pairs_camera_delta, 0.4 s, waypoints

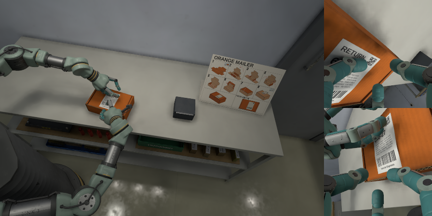R -279 2 957, -47 -38 80, -4 91 41, 30, tips 0 -24 146, 20 11 147, -20 11 146. L -261 -86 1045, 55 47 69, 44 -86 24, 38, tips 0 28 147, 24 -12 146, -24 -14 147. Base. Camera 1754, 9 -54 -84

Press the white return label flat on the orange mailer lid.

R: position x=+74 y=+25 z=-51 rotation rx=+0.0 ry=+0.0 rz=-0.1 grip=+24 thumb thumb_x=+0 thumb_y=-14 thumb_z=+0 index index_x=+13 index_y=+8 index_z=+0 middle middle_x=-13 middle_y=+8 middle_z=+0 | L: position x=-16 y=+41 z=-23 rotation rx=-0.3 ry=-0.2 rz=+0.1 grip=+11 index index_x=+14 index_y=-10 index_z=+4 middle middle_x=+0 middle_y=+0 middle_z=+0 | base forward=+0 left=+0 turn_left=+0.0
